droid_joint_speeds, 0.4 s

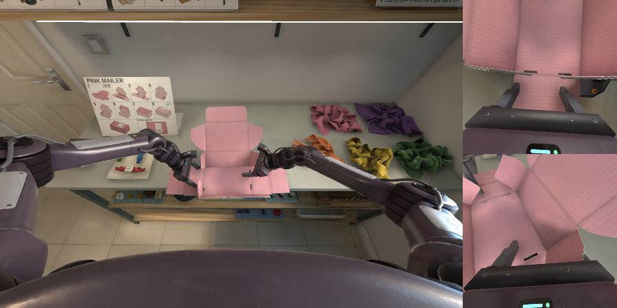R joints 44 41 -73 78 -33 3 39, 541 -79 878, 28 65 -71, 93 -36 4, 90. L joints 74 42 -111 80 -42 13 38, 492 164 867, 0 -41 -91, -100 1 0, 82. Torso joints 861. Base. Head 0 54. Camera 123 0 1562, 58 0 -81, 0 -100 0

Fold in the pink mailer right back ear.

[-0.35, 0.17, 0.01, 0.62, 0.66, -0.83, -0.01, 0.19, 0.00, 0.00, 0.00, -0.01, 0.00, 0.00, 0.00, 0.25, 0.000, 0.000, 0.000, 0.000, 0.00, 0.00]
